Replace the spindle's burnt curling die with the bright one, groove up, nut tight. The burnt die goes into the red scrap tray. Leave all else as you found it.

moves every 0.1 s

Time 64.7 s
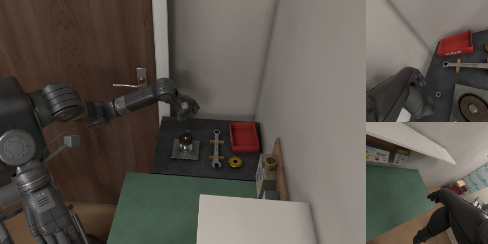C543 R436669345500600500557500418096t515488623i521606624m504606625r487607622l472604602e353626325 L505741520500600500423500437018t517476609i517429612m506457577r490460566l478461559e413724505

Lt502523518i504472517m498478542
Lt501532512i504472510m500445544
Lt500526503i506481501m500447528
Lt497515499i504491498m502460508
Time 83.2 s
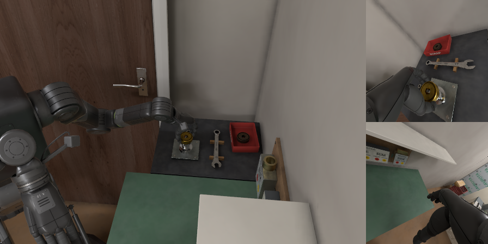C543 R436670345500600500557500418096t515488623i521606624m504606625r487607622l472604602e353626325 L503744494500600500425500434050t515486624i523421625m507421625r490458556l478458552e416728499

L500505498
L500502498
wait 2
L499499499t501492500i500504500m500504500r500499500
Lt500501500i500501500m500501500r500500499
Li500499500m500499500r500501500
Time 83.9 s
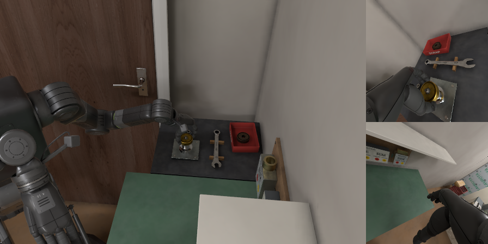C543 R436670345500600500557500418096t515488623i521606624m504606625r487607622l472604602e353626325 L503745494500600500425500434053t515487625i524420625m507420625r490458556l478458551e415728499

Lt500502500i500498500m500498500r500501500
Lt500502500i500498500m500498500
Lt500503500i500497500m500497500r500499500
Lt500506500i500494500m500494500r500501502l500501501
Li500495500r500501506l501503503
Lr500501505l501502505
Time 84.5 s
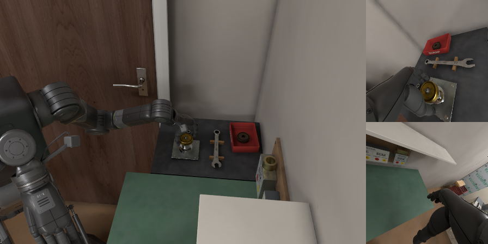C543 R436670345500600500557500418096t515488623i521606624m504606625r487607622l472604602e353626325 L503745494500600500425500434065t515493625i524413625m507413625r490460560l479461554e415728499

Lt500501500
L500495499r500500502
L500487499r500500502l500500502
L500479499r500500502e510494506
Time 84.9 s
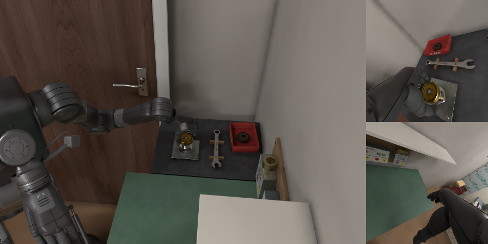C543 R436670345500600500557500418096t515488623i521606624m504606625r487607622l472604602e353626325 L503742494500600500425500434066t515494625i524413625m507413625r490460563l479461557e416728499

L499477499r500500502l500500502e511493507
L499482499r500500502
Lr500500502l500500502
hold
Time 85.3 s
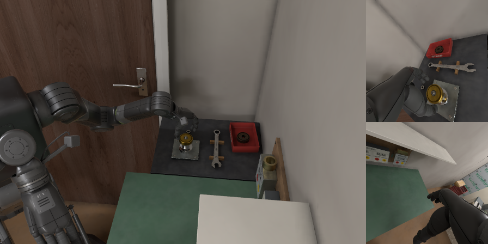C543 R436670345500600500557500418096t515488623i521606624m504606625r487607622l472604602e353626325 L503737494500600500425500434066t515494625i524413625m507413625r490460566l478461559e419726501

L500498499
hold
hold
L499499499t500502500i499497501m499505499
Lt500507501i497491501m498522490
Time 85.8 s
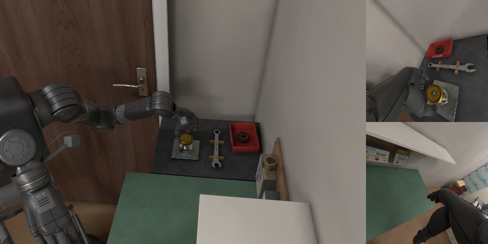C543 R436670345500600500557500418096t515488623i521606624m504606625r487607622l472604602e353626325 L503737494500600500425500434066t515494625i524412626m506414625r490460566l478461560e419726501

Lt500514500i494486500m499537472
Lt500515499i494486498m500536459
Lt500511498i494491498m503521461
Lm501506477
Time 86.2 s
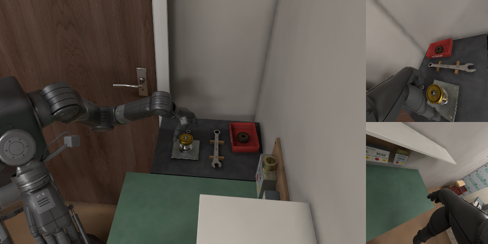C543 R436670345500600500557500418096t515488623i521606624m504606625r487607622l472604602e353626325 L503737494500600500425500434069t515510624i517396624m506455584r490460566l478461560e419726501

Lm500501491
Lm500500497
Lt500498501i500503501
L500500502t500492501i500508501
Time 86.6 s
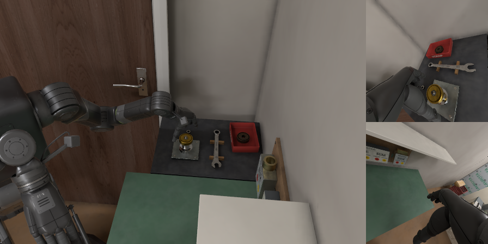C543 R436670345500600500557500418096t515488623i521606624m504606625r487607622l472604602e353626325 L503737494500600500425500434070t515511623i515397625m506456574r490460566l478461560e419726501

L500500505t500487501i500512501
L500501508500501500500t500487501i500510500
L500501509
L501501509t500496499i500507490
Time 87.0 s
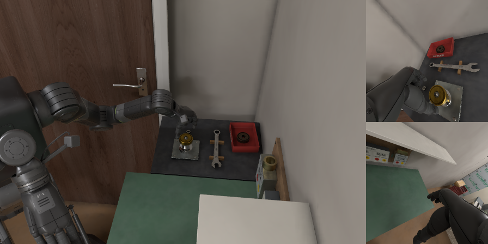C543 R436670345500600500557500418096t515488623i521606624m504606625r487607622l472604602e353626325 L503738498500600500424500435048t515496626i515410625m506456574r490460566l478461560e418726502

L501500509500501500500t500499497i500511483
L501500509t500495493i501511483
L500500510501502500500t501490486i502509490
L500500511t501489484i502510497
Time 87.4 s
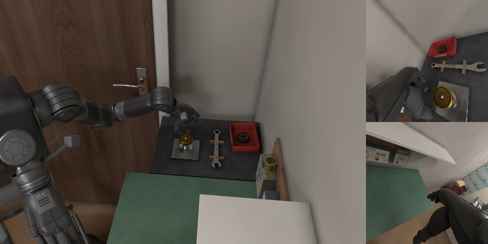C543 R436670345500600500557500418096t515488623i521606624m504606625r487607622l472604602e353626325 L504738502500600500423500437033t516488615i516425607m506456574r490460566l478461560e416725503

L500499511t501490488i501505500
L501499511500501500500t500490494i500505500
L501498511500502500500i499500500
L501498511t499500499i500504499m500500499r500500499l501500499
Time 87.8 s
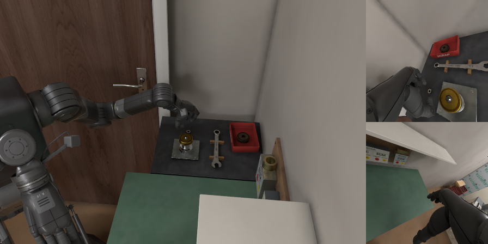C543 R436670345500600500557500418096t515488623i521606624m504606625r487607622l472604602e353626325 L504738507499600500421500438019t516477606i517430608m506456574r490460566l478461560e415724504

L501498511500501499500t500502500i500501500m500501500r500500501l501500500
L501499511500501499500t501499500r500500501
L500500512500501500500m500500501r500500501
L500501511500502500500t501496500
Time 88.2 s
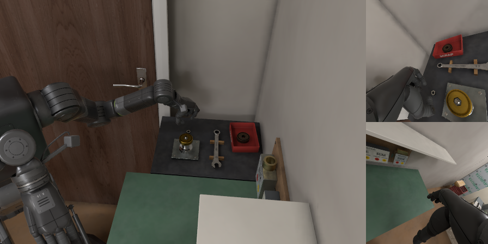C543 R436670345500600500557500418096t515488623i521606624m504606625r487607622l472604602e353626325 L505738513500600500420500439018t517477606i517431607m506457574r490460567l479461560e414723505

L501503511t500498499i500503499m500500499r500500499l500500499
L501508510t500498500i500500501m500499500l500500499
L501515510501501500500t500498500i500502500m500500499
L500522509t500499500i500499500m500500501l500500501e491501499
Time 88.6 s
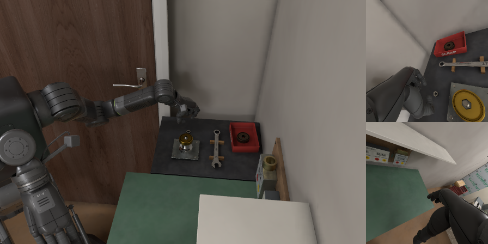C543 R436670345500600500557500418096t515488623i521606624m504606625r487607622l472604602e353626325 L505743517500600500419500441015t517475606i517433608m506456574r490460566l479461559e412723506

L500527508500501500500l500500501
L500529508i500499500
L501528508500501500500
L500522506
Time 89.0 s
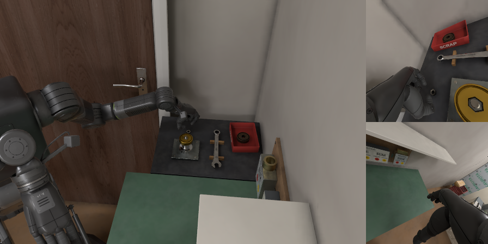C543 R436670345500600500557500418096t515488623i521606624m504606625r487607622l472604602e353625325 L506755521499600500419499442015t517474606i517432608m506457575r490460566l479461560e409725504

L500514504
L500507501
hold
hold
hold
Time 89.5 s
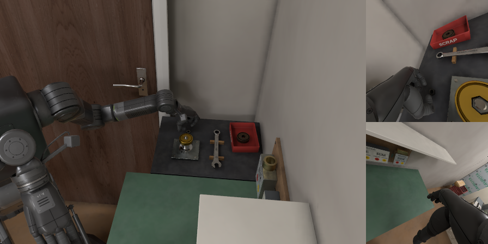C543 R436670345500600500557500418096t515488623i521606624m504606625r487607622l472604602e353625325 L506758522500600500419500442015t517474606i517432608m506457575r490460566l479461560e409725503

L500504498500499500500
L500509498500497500500
L500512498
L500510499501498499500
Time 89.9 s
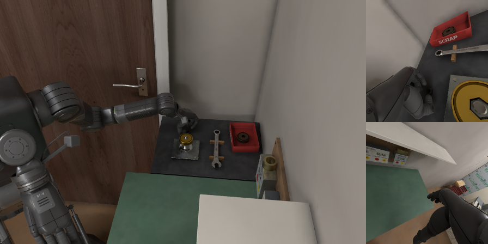C543 R436670345500600500557500418096t515488623i521606624m504606625r487607622l472604602e353625325 L506762522500600500420500440015t517474606i517432608m506457575r490460566l479461560e409727502

L500510499
L500507499500499500500
L500503499
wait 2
Lt500495500i500505500
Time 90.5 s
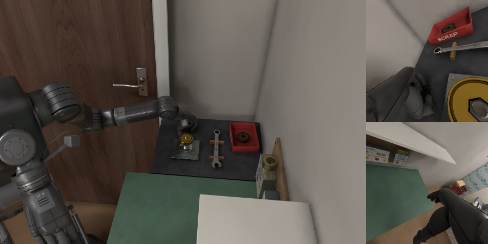C543 R436669345500600500557500418096t515488623i521606624m504606625r487607622l472604602e353625325 L506765522500600500421500439015t517474606i517432607m506457575r490460566l479461560e408728500

hold
hold
Li501505500
Li501505500
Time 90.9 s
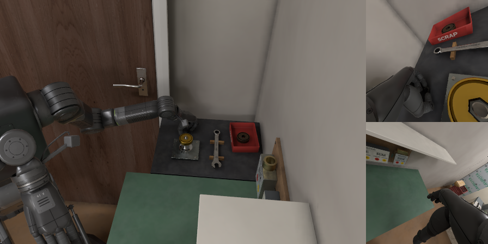C543 R436670345500600500557500418096t515488623i521606624m504606625r487607622l472604602e353625325 L506765522500600500421500439007t517469606i518437608m506457575r490460566l479461560e409728500

Lt501499500
Li499500500
Li500501499m500500499l500500499
Lt500498498i500503498m500500497r500500497l501500497
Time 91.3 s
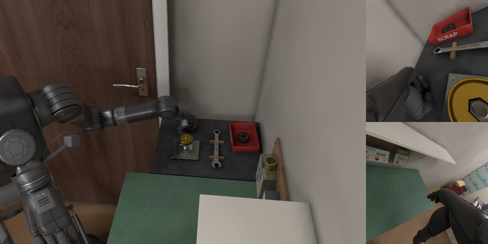C543 R436670345500600500557500418096t515488623i521606624m504606625r487607622l472604602e353625325 L506765522500600500421500439006t518469606i518439608m506457575r490460566l479461560e409728500

hold
Lt500497499i501504499m500500497r500500497
Lm500500497r500500497l500500497
Li501504499m500500497
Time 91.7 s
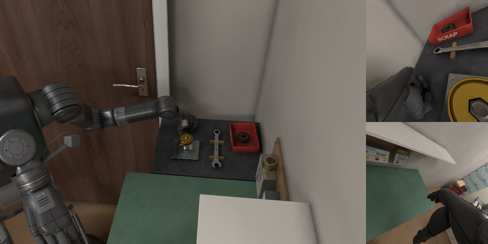C543 R436670345500600500557500418096t515488623i521606624m504606625r487607622l472604602e353625325 L506765522500600500421500439005t518468606i518440608m506457571r490460562l479461556e408728500

Lm500500497r500500497
Lm500500497r500499497l500499498
hold
L500496498m500500497
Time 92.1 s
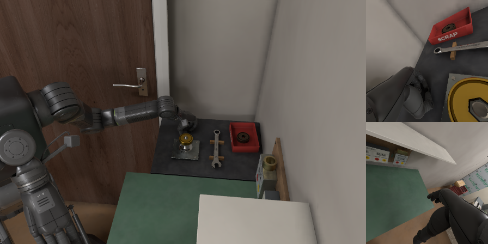C543 R436669345500600500557500418096t515488623i521606624m504606625r487607622l472604602e353625325 L506765522500600500421500439005t518468606i519440608m506457567r490459559l479460553e408728500

L499492498i500505498m500499498r500499499l500499499
L499485497500498500500
L499478495500496500500
L499468490500493500500
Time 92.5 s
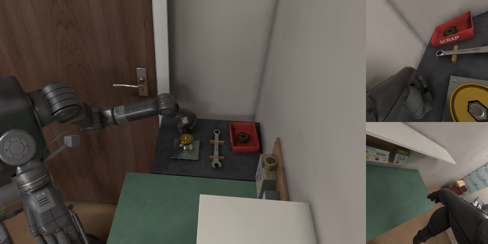C543 R436669345500600500557500418096t515488623i521606624m504606625r487607622l472604602e353625325 L506760521500600500423500436005t518468606i518440608m506456565r490458558l478459553e409727501

L499460486500491500500
L498460482501487500500
L497466478500483500500e523500496
L497478473500478501500e525504490
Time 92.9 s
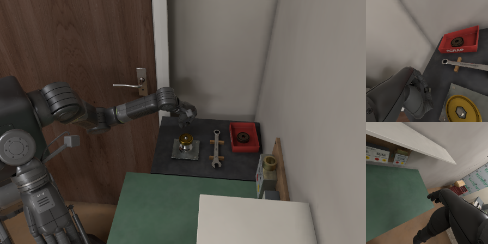C543 R436670345500600500557500418096t515488623i521606624m504606625r487607622l472604602e353626325 L505745514501600500435500424005t518468606i518440608m506456565r490458558l478459553e416727500

L497488470500475501500e528506484
L497495469500476501500e526507481
L497497473500478500500e523509477
L498498476500480500500e525520450
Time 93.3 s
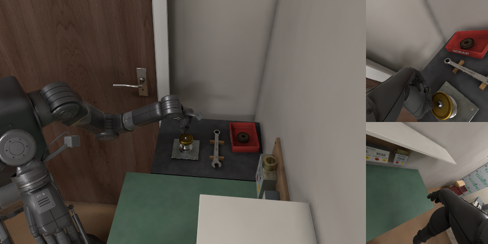C543 R436670345500600500557500418096t515488623i521606624m504606625r487607622l472604602e353626325 L504742503500600500464500407005t518468606i518440608m506456565r490458558l478459553e425730492

L498497476500482500500e528527418
L497498475500483501500e527521412
L497498482500489501500e517508443
L498499492t499498499m500500499r499499499e507502477
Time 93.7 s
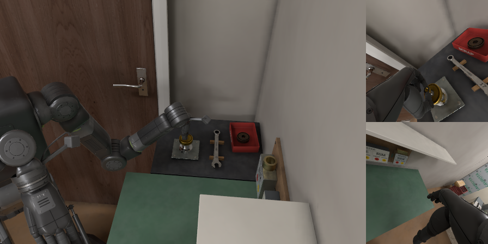C543 R436670345500600500557500418096t515488623i521606624m504606625r487607622l472604602e353626325 L503741494501600500486500401005t518468606i518440608m506456565r490458558l478459553e435738463

hold
hold
L499499500
hold
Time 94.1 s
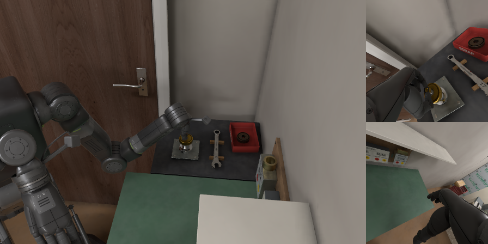C543 R436670345500600500557500418096t515488623i521606624m504606625r487607622l472604602e353626325 L503742494500600500486500401005t517468606i518440608m506456564r490458557l478459552e435738462

hold
L499501499t499497498i501506497
L499503500t499496498i501507496l500499499e499501492
L499505500m500499499r500499499e500502488
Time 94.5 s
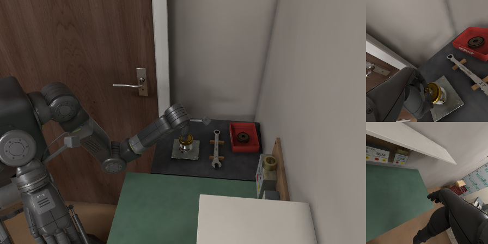C543 R436670345500600500557500418096t515488623i521606624m504606625r487607622l472604602e353626325 L503742494500600500486500401005t517468606i518440608m506456564r489458557l478459552e435739461

L499504499e500501487
L499504499e500501489
L500502499t500496498r500500499e500500490
L499502499e500501494
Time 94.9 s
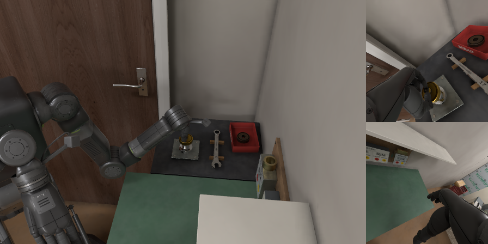C543 R436670345500600500557500418096t515488623i521606624m504606625r487607622l472604602e353626325 L503744494500600500486500401005t517467606i518439608m506455563r490457556l478458551e434739456

Le501500498
hold
hold
hold
L499499499500501500500e500500497
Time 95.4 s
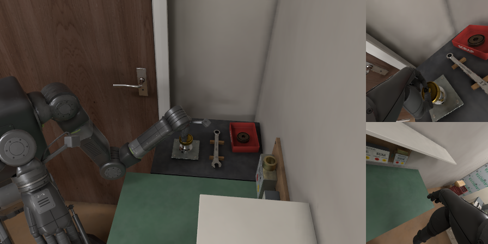C543 R436670345500600500557500418096t515488623i521606624m504606625r487607622l472604602e353626325 L503745494500600500486500401005t517467606i518440608m506455563r490457556l478458551e435739455

L499498499501504500500e499500495
L499498499501513500500
L500498500500525500500
L500499500500539500500
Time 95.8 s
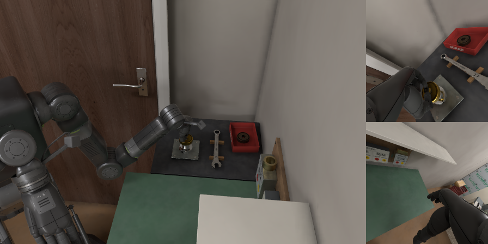C543 R436670345500600500557500418096t515488623i521606624m504606625r487607622l472604602e353626325 L503744494500600500462500408005t517467606i518440608m506455563r490457556l478458551e431740456

L500499500500551500500
L500499500500556500500e468501540
L500499500500558499500
L500499500500558499500
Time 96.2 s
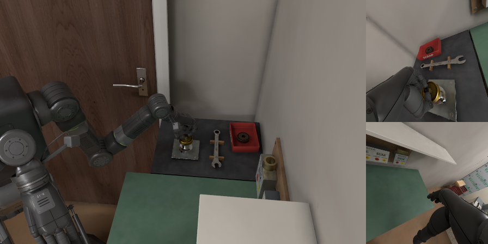C543 R436670345500600500557500418096t515488623i521606624m504606625r487607622l472604602e353625325 L503745495500600500408500462005t517467606i518440608m506455563r490457556l478458551e419741471

L501499499500558500500
L501499499500558500500
L501499499499558500500e505479543
L501499498499558500500
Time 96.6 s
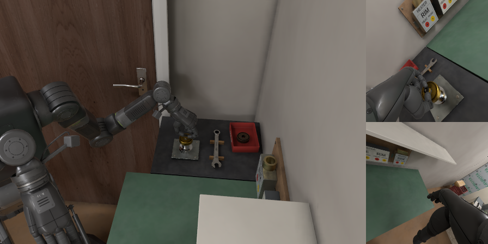C543 R436670345500600500557500418096t515488623i521606624m504606625r487607622l472604602e353626325 L504745495500600500409500541005t517468606i518440608m506455563r490457556l478458551e417734490

L501499498500558500500
L500499498500558499500
L500499497500557499500e527458539
L500499497500558500500e530446542
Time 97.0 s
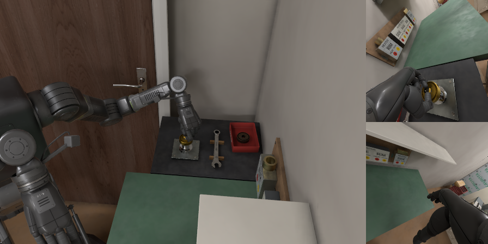C543 R436669345500600500557500418096t515488623i521606624m504606625r487607622l472604602e353626325 L504745494501600501469500595005t517468606i518440608m506455563r490457556l478458551e426720505

L499499497500558501500e536442535
L499499498500557501500e541446521
L499499498500557500500e543451509
L499499498500557500500e542458499
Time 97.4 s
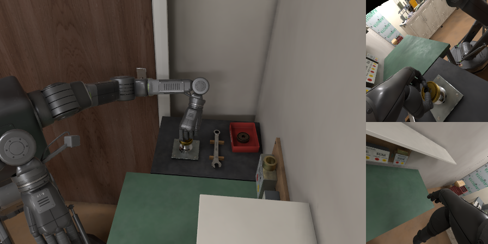C543 R436670345500600500557500418096t515488623i521606624m504606625r487607622l472604602e353626325 L504745494500600500539500592005t517468606i518440608m506455563r490457556l478458551e441698515

L498499498500558500500
L498499498500558500500
L498499498500556500500e526477490
L498499498500546500500
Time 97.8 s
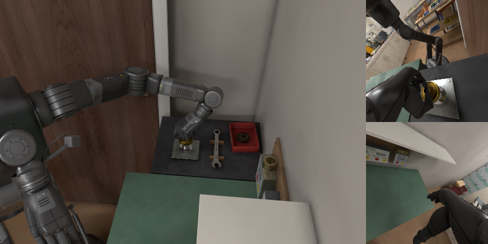C543 R436670345500600500557500418096t515488623i521606624m504606625r487607622l472604602e353626325 L503745493500600501596500527005t517468606i518440608m506455563r490457556l478458551e454687512

L498499499499534500500t500497498i501505497
L499500499499517500500t500499499i500502499
L499501499500502500500t500501500i500499500e503496499
L499501499500487500500t500502500i500499500
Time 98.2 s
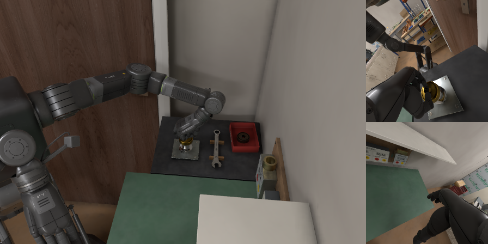C543 R436670345500600500557500418096t515488623i521606624m504606625r487607622l472604602e353626325 L503745493500600500600500508006t517468606i518439608m506455563r490457556l478458551e457683511

L499501499500475500500t500503501i500498500
L500500499500461499500t500503501i500497500
L501499499500450499500t499505500i499494500m500501502r500501501l500501501e480518508
L500499500500443500500t500503499m500501505r500501502
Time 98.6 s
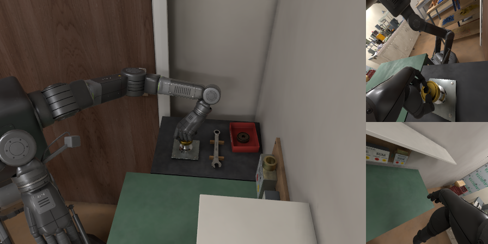C543 R436670345500600500557500418096t515488623i521606624m504606625r487607622l472604602e353626325 L504745493500600500578500563013t517473607i518435608m506455564r490458556l478459552e452689513

L500499500500443500500m500502507r500502506l500501503
L500499500500443500500m500501507r500501504l501502506e459523512
L500498500500442500500m500500506r500502504
L499498500500442500500r500502503l500500503
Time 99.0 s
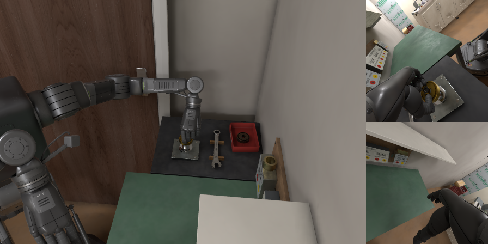C543 R436670345500600500557500418096t515488623i521606624m504606625r487607622l472604602e353626325 L504745494500600500507500600014t517474606i517433608m506457573r490460562l478461557e436698518

L499499500500442500500r500501503l501500502
L499499500500443500500m500500501
L499499500500442500500r500499502l501500501
L499499499500443500500l500500501
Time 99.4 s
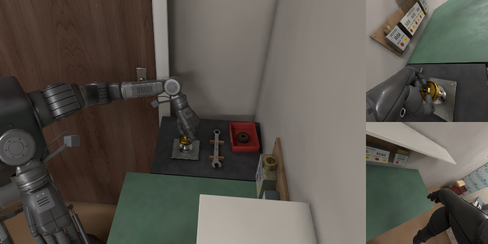C543 R436669345500600500557500418096t515488623i521606624m504606625r487607622l472604602e353626325 L504745495500600500432499573014t517474606i517432608m506456574r490460565l479460559e416707519

L499499499500443500500e467525485
L499499499500442500500r500500501e478536473
L499499499500442500500
L499499498500442500500
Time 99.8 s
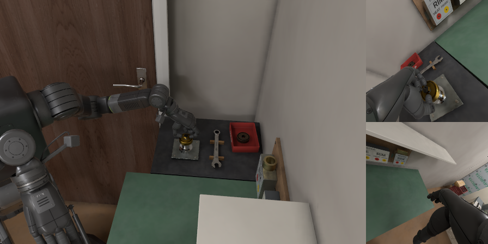C543 R436669345500600500557500418096t515488623i521606624m504606625r487607622l472604602e353626325 L503745495500600500400500501014t517474606i517432608m506456574r490460566l478461560e406719510

L499499499500442500500e515531465
L499499499501442500500
L499500498501442501500
L499499498500442501500
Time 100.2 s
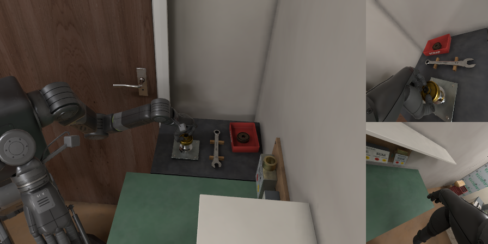C543 R436670345500600500557500418096t515488623i521606624m504606625r487607622l472604602e353626325 L503745495501600500431501428014t517474606i517432608m506456574r490460566l478461560e414731495

L499499498500444501500t500497500i500503500
L500498499501455501500t500495500i500505500e541512454
L500499499501467502500e534515437
L498500498500481502500i501505500e523512442
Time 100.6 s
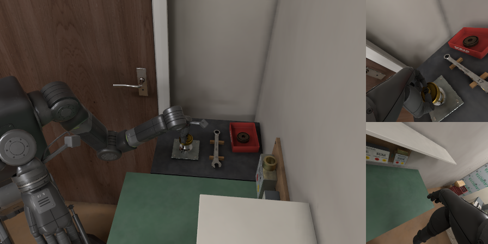C543 R436670345500600500557500418096t515488623i521606624m504606625r487607622l472604602e353625325 L503745495502600500482500402009t517470606i518437608m506456574r490460566l478461560e429737475

Lt500502500i500501500e511506466
L499500499500507502500t500500499i500502498m500500499r500499499l501500499e499504485
L499500500500520501500t501498499i501504498m500500497r500500497l501500497e490505493
L499500500500534500500t501496498i501505497r500500497
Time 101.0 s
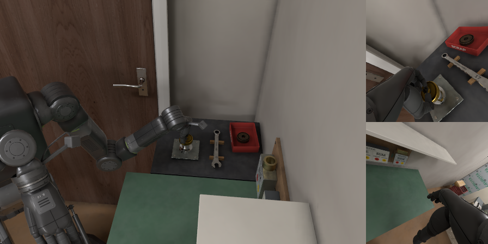C543 R436670345500600500557500418096t515488623i521606624m504606625r487607622l472604602e353626325 L503745494500600500473500404007t517470606i518439607m506456573r490460565l479460559e430740465

L499499500500547500500i501504498m500500497r500500497
L500499500500555500500t500495498i501506498m500500497r500500497l500500498
L500499499500558500500t500496499m500500497l500500498
L501499499500558500500t500496499m500500497r500500497l500500498e472486546
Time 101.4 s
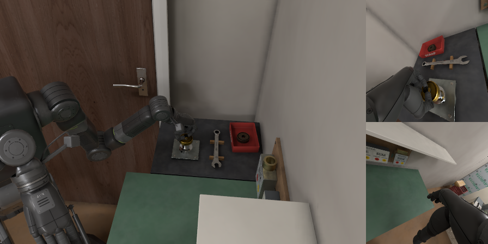C543 R436670345500600500557500418096t515488623i521606624m504606625r487607622l472604602e353626325 L503745495499600500411500455004t518467605i518440607m506456568r490460561l479460555e417739477

L501499499500558499500t500496499i501507498m500500497r500499497l501499498
L501499499499558499500m500500497l501499498
L501499498499558500500m500500497r500499498l500499498
L500499498499559500500
